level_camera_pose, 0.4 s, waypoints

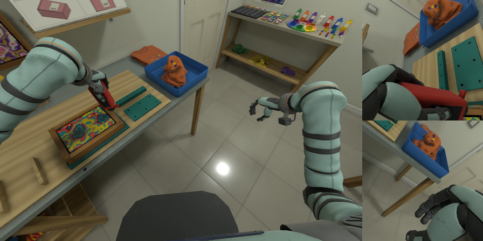R 302 418 320, 0 100 0, -41 0 91, 21, tips 13 23 105, 18 57 105, 4 56 105. L -283 340 358, -23 97 -2, -8 -4 -100, 33, tips 27 -15 104, 17 -62 106, 3 -59 105. Base. Camera 574, 1 82 58, 100 -1 0
R575605330500600500459500591021t500500500i500500500m500500500 L429585339477597498492496400033t500500500i500500500m500500500 B500500500

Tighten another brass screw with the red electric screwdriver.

Ri500501500 L429583339477597496501496400018t497466488i500527491m501508498
